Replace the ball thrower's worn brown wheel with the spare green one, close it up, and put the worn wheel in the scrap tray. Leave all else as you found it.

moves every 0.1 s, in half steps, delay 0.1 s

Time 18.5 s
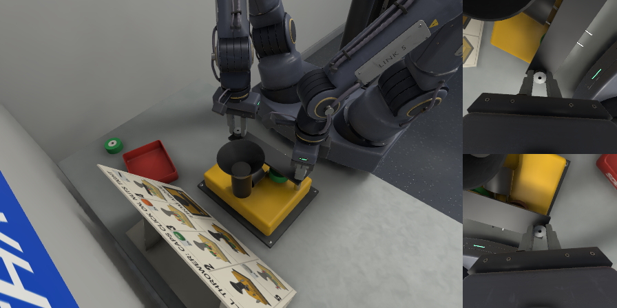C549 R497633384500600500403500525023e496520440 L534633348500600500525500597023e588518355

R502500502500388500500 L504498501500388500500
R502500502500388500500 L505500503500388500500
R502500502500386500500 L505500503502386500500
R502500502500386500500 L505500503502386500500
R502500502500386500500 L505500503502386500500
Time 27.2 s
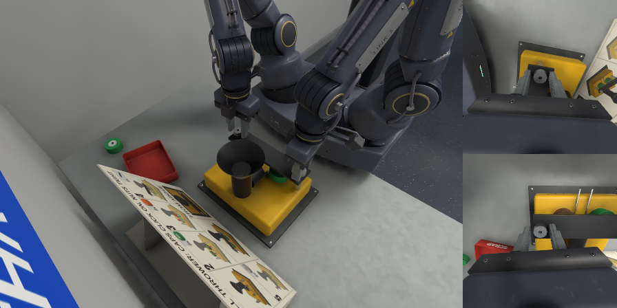C549 R497633384500600500573500431036e481527444 L534633348500600500431500428036e578516377

R502500502500614500500 L502500500500614500500
R502498502500614500500 L502500500500614500500
R502498502500612500500 L502498502500612500500
R500498502500612500500 L502498502500610500500
R500500502500614500500 L502498502500614500500
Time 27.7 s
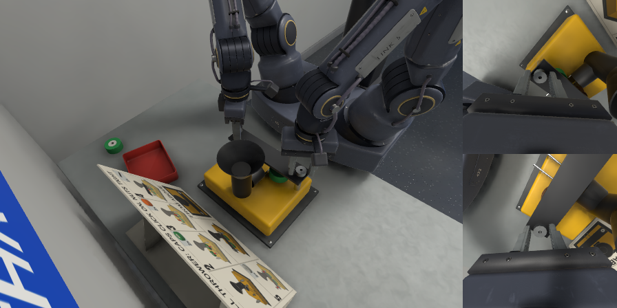C549 R497633384500600500476500403036e487523443 L535633348500600500403500524036e583516366

R502500502500612500500 L502500502500612500500
R502498502500612500500 L502500502500612500500
R502498500500612500500 L500498500500612500500
R502500500500614500500 L500498500500612500500
R500500502500614500500 L502500500500614500500
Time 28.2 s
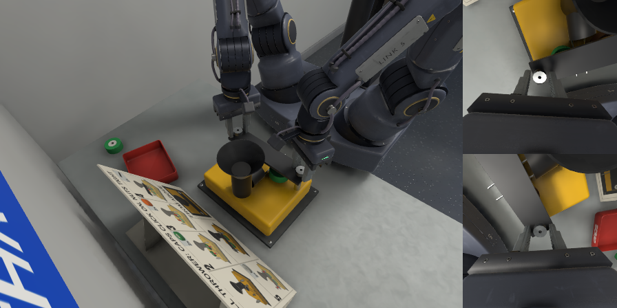C549 R497633384500600500404500471036e492521441 L535633348500600500471500596036e587517359

R502498502500614500500 L502500502500614500500
R502498502500614500500 L502498502500614500500
R500498502500612500500 L500498502500612500500
R500500502500614500500 L500500502500614500500e504504487
R502500502500612500500 L502500502500612500500
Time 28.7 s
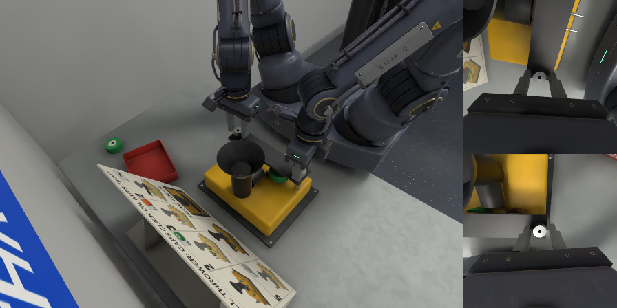C549 R497633384500600500428500569036e498519439 L535633348500600500569500572036e589519353

R502498502500612500500 L502498502500614500500
R502498500500612500500 L502498502500612500500
R500500500500614500500 L500500502500612500500
R500500502500612500500 L500500502500612500500
R502498502500612500500 L500498502500614502500
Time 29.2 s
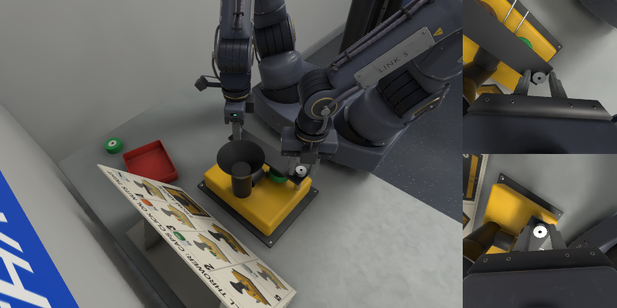C549 R497633384500600500523500597036e504517437 L535633348501600500597499477036e591520348

R502498502500614500500 L502498502500614502500
R502500502500612500500 L502500502500612500500
R500500502500606500464 L500500500500606500464
R500500502500572500500 L500498500500572500500
R500498502500536502500 L502498502500536500500
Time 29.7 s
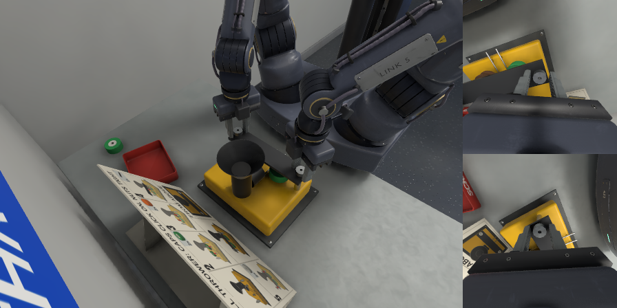C549 R497633384501600500594499533036e512516434 L535633348500600500534500406036e593522343

R500498502500512502500
hold
hold
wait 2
R502500502500454500500 L500500502500454500500
R502500502500406500500 L500500502500408500500
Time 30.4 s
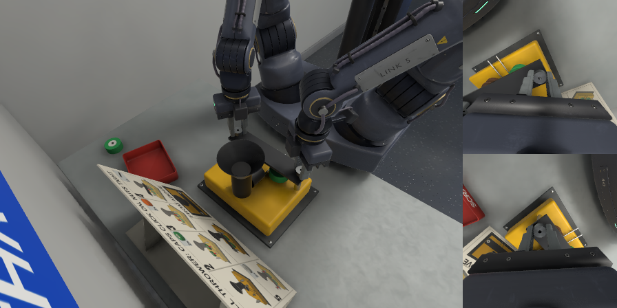C549 R497633384500600500597500525023e513516433 L535633348500600500525500403023e593523343

R502500502500388500500 L502500502498390500500
R502500502500390498500 L502500502498390500500
R502500502500386498500 L502500502500386500500e491490523
R500500502500388500500 L502500502500388500500
R500500502500388500500 L502500502500386500500
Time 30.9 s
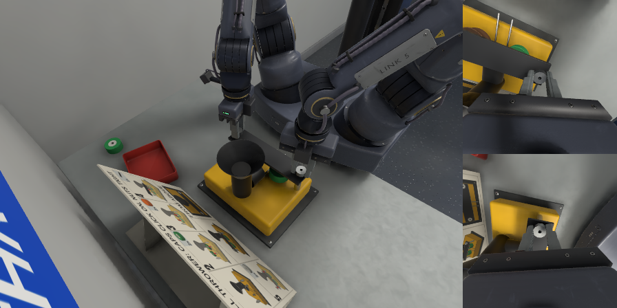C549 R497633384500600500535500594023e506517436 L535633348500600500593500465023e591521347

R500500502500388500500 L502500502500388500500
R500500502500386500500 L502500502500386500500
R500500502500388500500 L502500502500388500500
R500500502500386500500 L504500501500386500500
R502500502500388500500 L504500501500386500500
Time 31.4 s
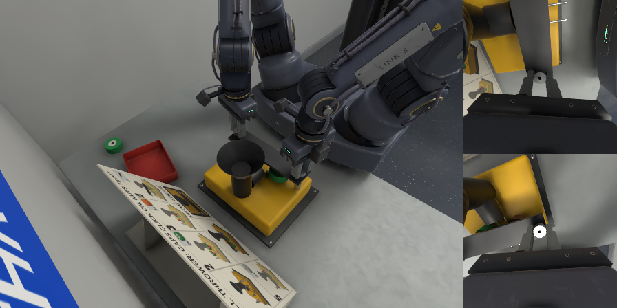C549 R497633384500600500436500577023e499519439 L534633348500600500577500563023e590519352

R502500502500390500500 L504500501500388498500
R502500502500388500500 L504500501500388498500
R502500502500386500500 L504500501500386500500
R502500502500386500500 L504500501500386500500e486494526
R502500502500386500500 L505500503500386500500
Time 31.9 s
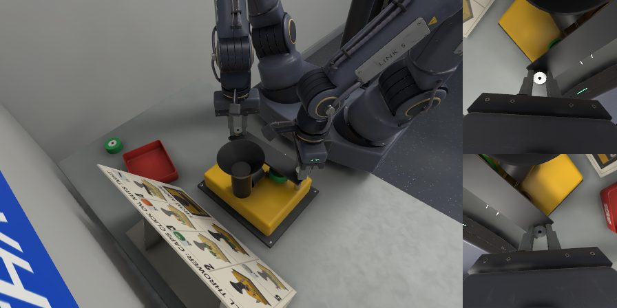C549 R497633384500600500401500485023e494520441 L534633348500600500484500599023e588517357

R502500502500386500500 L505500503502386500500
R502500502500386500500 L505500503502386500500
R502500502500386500500 L503500504500388500500
R502500502500386500500 L503500504500386500500
R502500502500386500500 L503500504502386500500
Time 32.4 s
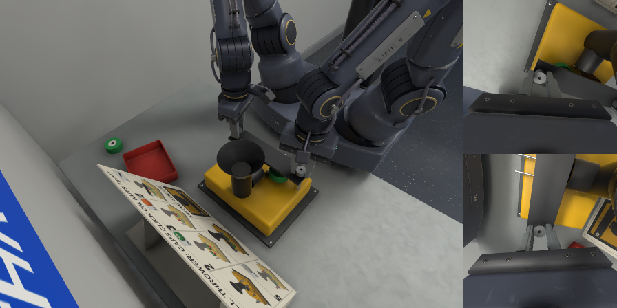C549 R497633384500600500464500407023e488523442 L534633348500600500407500536023e584516364

R502500502500388500500 L503500504502388500500
R502500502500386500500 L503502504500386500500e478500542
R502500502500386500500 L503502504500388500500
R502500502500394500514 L503502504500394500515
R502500502500432500513 L503502504500432500513
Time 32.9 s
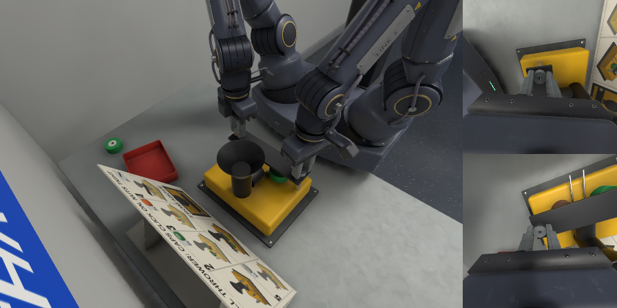C549 R497633384500600500563500422023e482526444 L535633348500600500422500437023e580516374

L501502504500474500500
hold
hold
L502498500
R500500500500508500500 L502498500500508500500
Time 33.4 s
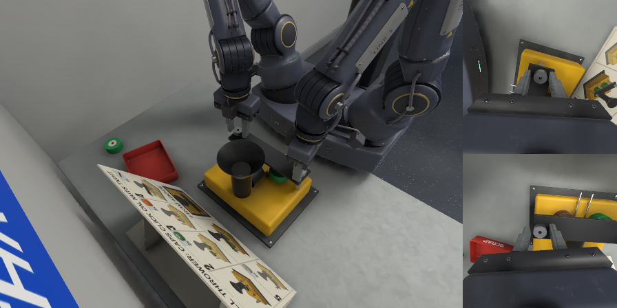C549 R497633384500600500583500444037e481527444 L534633348500600500445500417036e578516377

R500500500500546500500 L502498500500546500500
R502498502500588500500 L502500502500588500500
R502498502500608502500 L502500502500608502500
R502498502500614502500 L502498502500614500500
R502498500498612500500 L502498500500612500500
